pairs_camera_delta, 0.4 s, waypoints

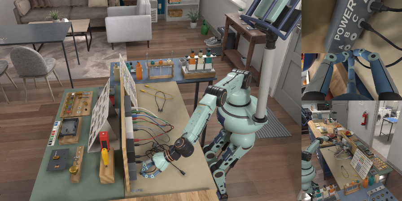R -36 360 1283, -77 55 31, 63 61 49, 6, tips 0 -7 145, 11 5 146, -12 6 146. Base. Camera 1965, -2 -82 -57

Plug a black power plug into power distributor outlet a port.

position x=-9 y=+1 z=-1 rotation rx=+0.0 ry=-0.1 rz=+0.1 grip=-6 thumb thumb_x=+0 thumb_y=+1 thumb_z=-1 index index_x=-14 index_y=-2 index_z=-7 middle middle_x=+14 middle_y=-2 middle_z=-7 | base forward=+0 left=+0 turn_left=+0.0
